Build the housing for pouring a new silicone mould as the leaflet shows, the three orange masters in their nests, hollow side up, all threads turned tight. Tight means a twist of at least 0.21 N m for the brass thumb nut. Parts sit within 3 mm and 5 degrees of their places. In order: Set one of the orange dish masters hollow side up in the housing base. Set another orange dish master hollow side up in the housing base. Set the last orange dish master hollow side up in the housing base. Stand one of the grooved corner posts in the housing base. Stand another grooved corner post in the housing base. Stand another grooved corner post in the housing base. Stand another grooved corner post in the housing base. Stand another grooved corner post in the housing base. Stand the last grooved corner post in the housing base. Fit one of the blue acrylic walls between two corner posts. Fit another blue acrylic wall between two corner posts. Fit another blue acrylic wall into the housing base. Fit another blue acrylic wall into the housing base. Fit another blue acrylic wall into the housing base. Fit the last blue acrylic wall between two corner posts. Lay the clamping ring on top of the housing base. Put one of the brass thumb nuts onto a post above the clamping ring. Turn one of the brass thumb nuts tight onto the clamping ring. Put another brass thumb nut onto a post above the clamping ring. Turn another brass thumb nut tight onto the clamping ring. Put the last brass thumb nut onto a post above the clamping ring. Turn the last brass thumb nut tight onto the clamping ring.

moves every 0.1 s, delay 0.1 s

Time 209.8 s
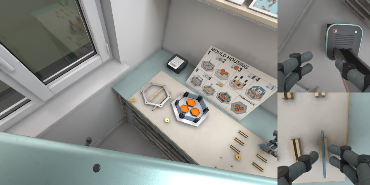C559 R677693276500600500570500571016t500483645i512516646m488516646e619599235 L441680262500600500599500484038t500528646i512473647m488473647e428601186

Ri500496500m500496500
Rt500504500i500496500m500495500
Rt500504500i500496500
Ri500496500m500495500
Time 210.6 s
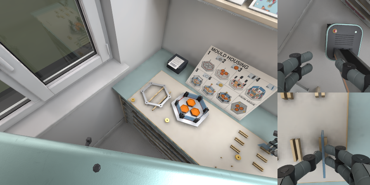C559 R677693276500600500570500571001t500490646i512508647m488508647e619599235 L441680262500600500599500484038t500528646i512473647m488473647e428601186

Rt500508496i500495497m500493497
Rt500515493i500492495m500490495
R500492500t500515493i500491496m500489495
R499477500i500490496m500489495
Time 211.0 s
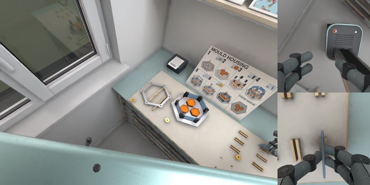C559 R677692276500600500570500571000t500491645i512507646m488507646e619599234 L441680262500600500599500484038t500528646i512473647m488473647e428601186

R497461500500499499500
R493449503500498499500
R485448509501495500500
R475454516501491501500
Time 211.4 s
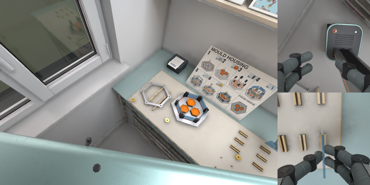C559 R675674278502600501568499573000t500491645i512507646m488507646e627587220 L441680262500600500599500484038t500528646i512473647m488473647e427601187

R465469523500487501500
R459485529500484500500
R454495533500483500500
R454499533500483501500
